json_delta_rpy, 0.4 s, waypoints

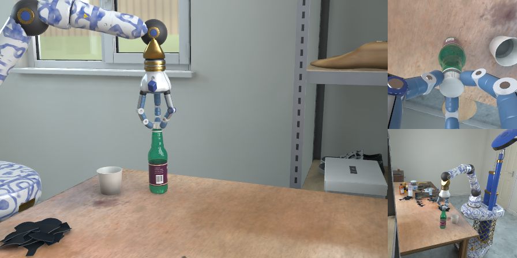R 529 242 958, 0 1 -100, -99 15 0, 24, tips 0 -20 146, 16 10 145, -18 10 146. Camera 1057 -810 1174, -36 91 -20, 93 37 0

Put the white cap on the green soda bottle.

{"arm": {"position": {"x": -0.9, "y": 0.6, "z": -1.8}, "rotation": {"roll": 0.0, "pitch": 0.0, "yaw": -25.4}, "grip": 0.06, "thumb": {"thumb_x": 0.0, "thumb_y": 19.4, "thumb_z": -9.8}, "index": {"index_x": -23.7, "index_y": -11.4, "index_z": -14.0}, "middle": {"middle_x": 25.3, "middle_y": -15.7, "middle_z": -16.0}}}
